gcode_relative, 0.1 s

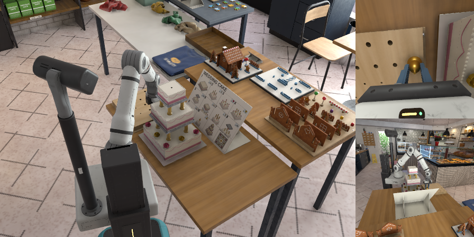R 533 -247 61, 0 -1 -100, -95 -32 0, 28. Base. Camera -964 11 1330, 73 -19 -66, -25 -97 1

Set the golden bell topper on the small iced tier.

G91 G1 X0.1 Y0.0 Z6.0 A0.0 B0.0 C0.0 S1.0
